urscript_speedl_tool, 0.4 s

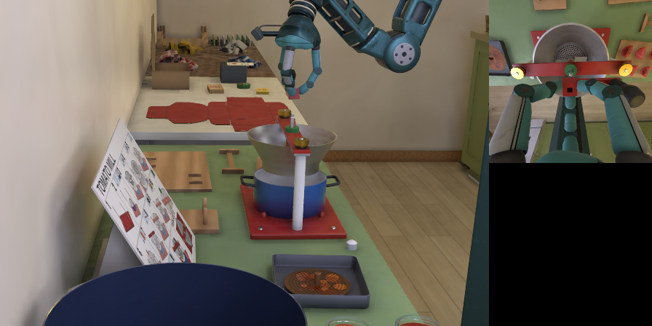R 123 298 1541, 0 100 -1, 46 1 89, 19, tips 0 -22 151, 16 9 151, -11 6 151. Base. Camera 1356, 1 30 96, 100 -2 0

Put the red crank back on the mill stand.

speedl(in_tool([0.003, 0.005, 0.056, -0.08, 0.21, 0.02]), a=5)
rq_move(248)
set_thumb([0.000, 0.000, 0.000])
set_index([0.000, -0.003, -0.001])
set_middle([0.000, 0.000, 0.003])
set_base([0.000, 0.000, 0.000])
